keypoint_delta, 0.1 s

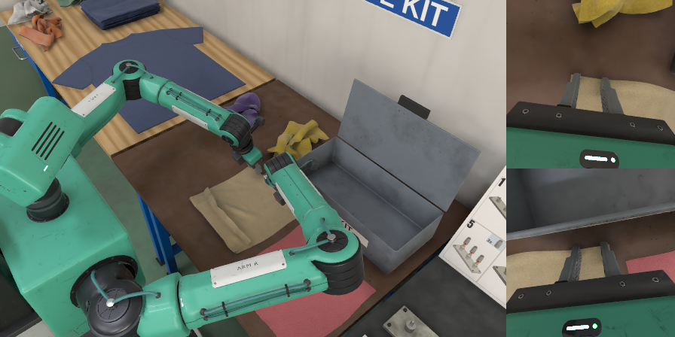R 108 996 814, 24 95 18, 61 0 -79, 30. L -14 992 976, 25 95 20, 61 0 -79, 31. Base. Camera 1012, -1 71 70, 100 2 0

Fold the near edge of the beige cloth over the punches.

R499502500501501500501501500 L499501500 B500500500
